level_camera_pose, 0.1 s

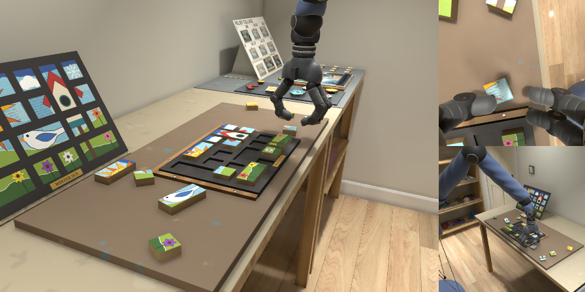R 224 329 1010, 1 100 -2, 78 -2 -63, 37, tips 0 -31 159, 15 29 160, -15 29 161. Base. Camera 1190, 1 38 93, 100 -3 0
R556582502501600498578498437037t500500500i500500500m500500500 B500500500

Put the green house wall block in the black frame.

R565583517501600499567499426038
